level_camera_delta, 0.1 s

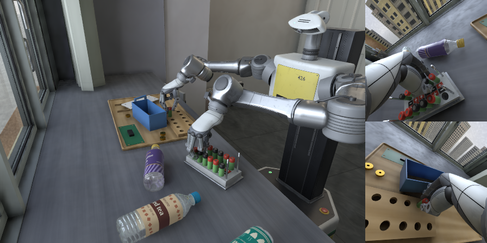R -60 457 1098, 1 100 0, -100 1 -2, 10, tips 16 37 134, 26 63 136, 7 64 136, -11 44 68. L 57 456 710, 2 100 -3, 76 1 65, 23, tips 15 -31 134, 26 -70 135, 7 -71 135, -11 -44 68. Base. Camera 521, 0 43 90, 100 0 0

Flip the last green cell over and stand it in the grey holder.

R501479497497500499490t501508498i499496499m499496498r500500498 L500480502503500501499t500499501m500500500r500500503 B500500500
